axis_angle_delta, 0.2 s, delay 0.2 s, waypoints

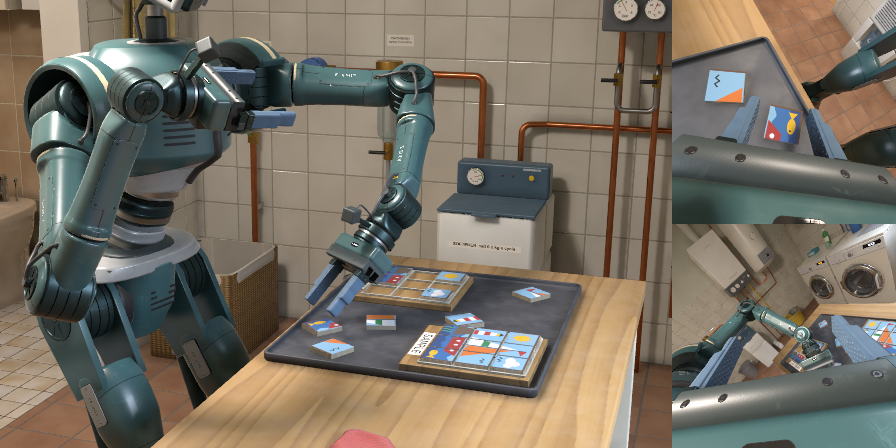R 376 -144 1218, 32 94 -10, 85 -33 -40, 110. L 370 13 857, -29 -67 -69, -92 39 1, 58. Base. Camera 1295 -1336 1426, -54 80 -26, 83 56 0

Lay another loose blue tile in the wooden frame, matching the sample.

right position: 0.0 0.0 0.0
left position: -0.3 0.3 -1.0; rotation: -0.80 0.46 0.38 0.2
base: 0.0 0.0 0.0
